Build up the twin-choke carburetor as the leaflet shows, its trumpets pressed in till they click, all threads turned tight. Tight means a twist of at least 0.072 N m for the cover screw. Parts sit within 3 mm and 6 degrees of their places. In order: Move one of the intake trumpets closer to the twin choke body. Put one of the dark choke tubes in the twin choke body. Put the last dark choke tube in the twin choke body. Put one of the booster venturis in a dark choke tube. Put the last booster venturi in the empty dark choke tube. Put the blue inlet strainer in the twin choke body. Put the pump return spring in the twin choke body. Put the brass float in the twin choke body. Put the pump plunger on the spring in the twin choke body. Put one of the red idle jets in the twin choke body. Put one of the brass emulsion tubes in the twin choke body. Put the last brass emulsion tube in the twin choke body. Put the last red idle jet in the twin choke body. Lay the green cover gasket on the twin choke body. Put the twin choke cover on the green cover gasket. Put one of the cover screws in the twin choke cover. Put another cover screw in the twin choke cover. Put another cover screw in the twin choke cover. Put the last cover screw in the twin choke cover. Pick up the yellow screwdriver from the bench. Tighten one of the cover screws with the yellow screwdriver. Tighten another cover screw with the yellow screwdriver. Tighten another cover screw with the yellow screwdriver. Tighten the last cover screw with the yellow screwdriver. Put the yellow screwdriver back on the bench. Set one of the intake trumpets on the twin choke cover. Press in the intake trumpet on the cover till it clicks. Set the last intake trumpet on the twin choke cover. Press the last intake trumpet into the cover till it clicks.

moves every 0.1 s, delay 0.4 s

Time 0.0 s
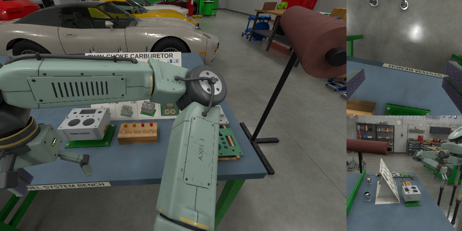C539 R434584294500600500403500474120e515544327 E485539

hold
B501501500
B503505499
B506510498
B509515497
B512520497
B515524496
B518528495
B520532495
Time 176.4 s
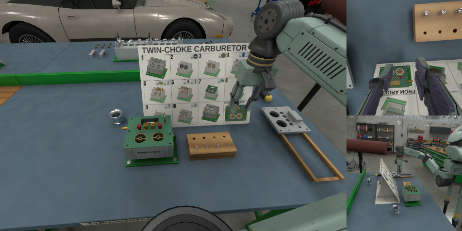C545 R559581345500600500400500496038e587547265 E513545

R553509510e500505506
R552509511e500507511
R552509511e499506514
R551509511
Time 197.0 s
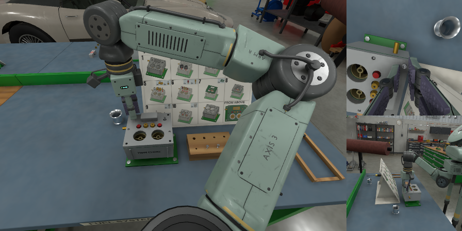C545 R467580336500600500472500596014e553536311 E513545

R542494490500496500500
R549499488499495500500
R547501489499495499500
R542502491500495499500
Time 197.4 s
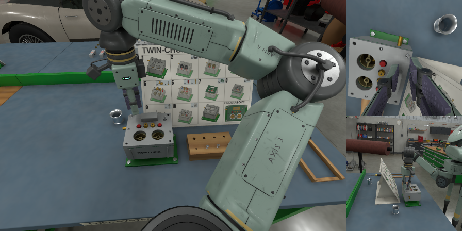C545 R474573335500600500469499595018e557535307 E513545

R536503492500496499500e524506471
R534507492499497500500e522501466
R535511491499496500500e522508467
R540516490500495499500e523507458
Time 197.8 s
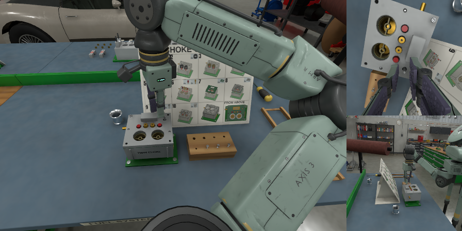C545 R492573331500600500463500593018e569542299 E513545

R545519490500495499500e522501447
R547521489500495500500e520507447
R547522488500495500500e517510448
R542520490500496500500e510505453
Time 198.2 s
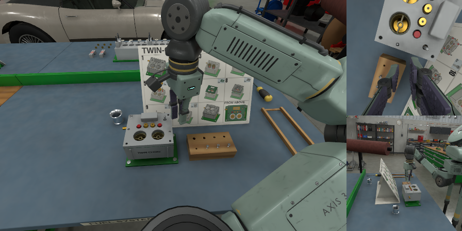C545 R509577326500600500456500590018e582546281 E513545

R535518492500496499500e505500459
R525516494500497499500e503503473
R516513496
R509509498500499500500
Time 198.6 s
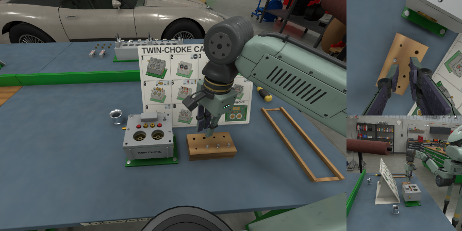C545 R527586322500600500451500587018e588549264 E513545

hold
hold
R499500500
hold
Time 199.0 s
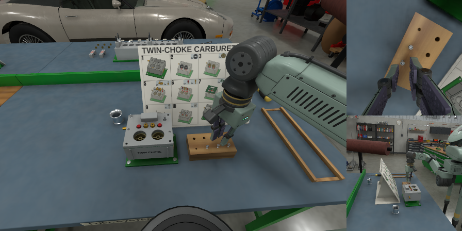C545 R537592320500600500448499585018e591552250 E513545

R500503500
R501507500
R501510499
R500511499
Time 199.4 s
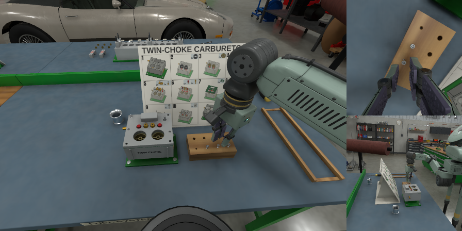C545 R537592320500600500447500585018e591552250 E513545

R500508500
hold
hold
R500500500500500500490
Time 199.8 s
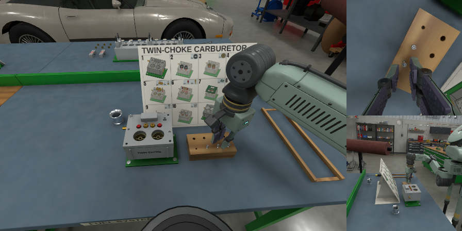C545 R537596320500600500447500585018e591553250 E513545

hold
hold
hold
hold
R500500500500500500497
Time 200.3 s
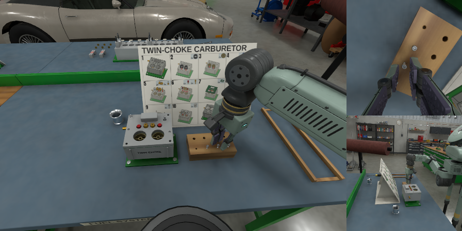C545 R537597320500600500447500585017e592554250 E513545

hold
hold
R500497500
R500494500
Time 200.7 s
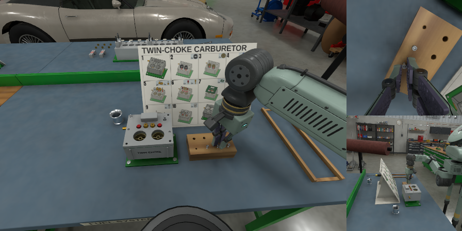C545 R537597320500600500447500585008e592554250 E513545

R500491500
R499489500
R497485501500497500500
R494480503499493500500
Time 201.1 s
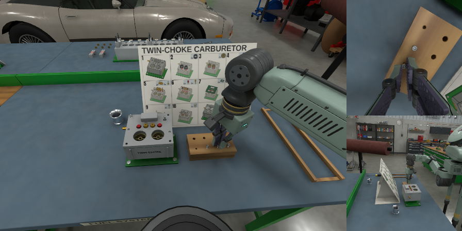C545 R537596320500600500447500585008e591554250 E513545

R484476509499489500500
R473476514500486500500e490481531
R463476518500483500500
R457477521500481500500
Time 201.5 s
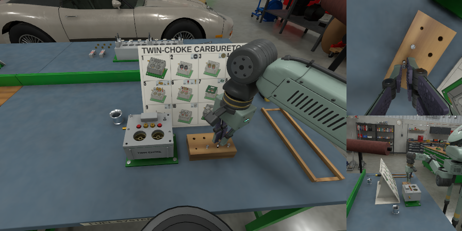C545 R536590320500600500445500583008e590551252 E513545

R454478522500481500500
R455479521500482500500
R460481520501483500500
R464484518501484501500e477487533
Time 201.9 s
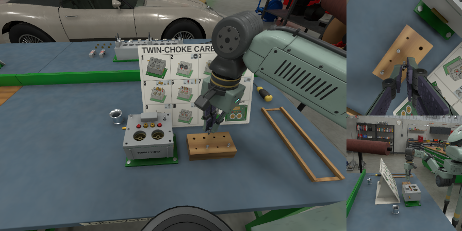C545 R526581325500600500430500572008e587545263 E513545

R470488515500487501500
R477493511500490500500
R484503508501492500500
R490513505501493501500
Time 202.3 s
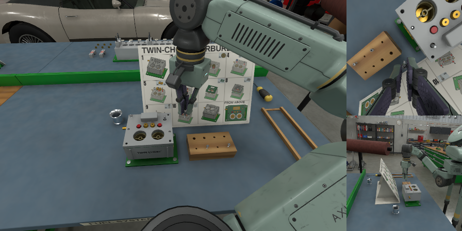C545 R506571335501600500412501548008e574536287 E513545

R496515502500495501500
R499513501500497500500
R500507500
hold
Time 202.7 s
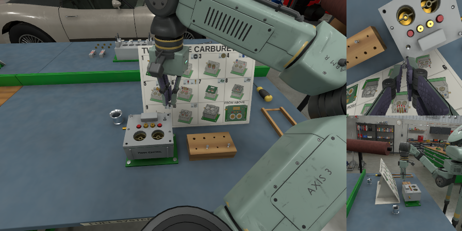C545 R497570339501600500407501536008e570535293 E513545

hold
R500500500
hold
R500501499
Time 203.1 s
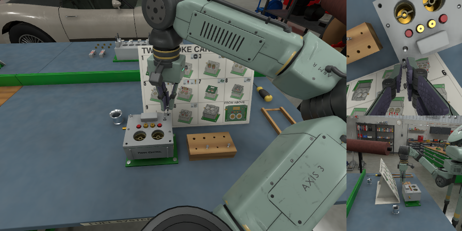C545 R496575340500600500405500531008e570538295 E513545

R501502499
R501503500
R500505500
R500507500
R500507500
R500507500
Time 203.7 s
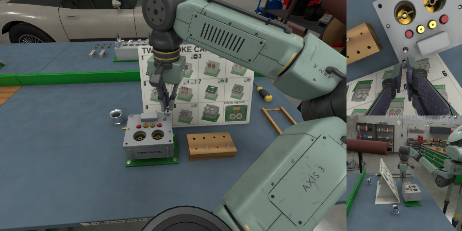C545 R496575340500600500405500531008e570539295 E513545

R500507500
R500507500
R501505500
R500503500
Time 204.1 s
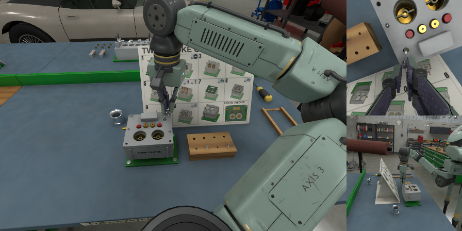C545 R496578340500600500405500531008e571540295 E513545

hold
hold
R501501500500518500500e500489491
R502501499500536500500e500490491
